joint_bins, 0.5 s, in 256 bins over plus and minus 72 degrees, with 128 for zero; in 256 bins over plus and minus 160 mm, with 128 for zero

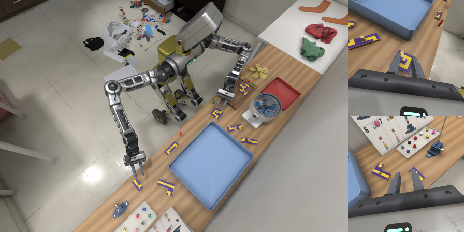R joints 54 114 -72 94 -105 21 33, 370 -706 101, 70 -44 -56, -53 -85 0, 28. L joints 77 39 -83 115 -105 39 6, 431 -41 62, 25 -77 -58, -95 -31 -1, 28. Torso joints 245. Base. Camera 567 -647 1090, -28 30 -91, 72 69 1

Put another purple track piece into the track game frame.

126 118 121 112 125 121 131 67 128 128 128 128 128 128 128 66 128 128 128 128
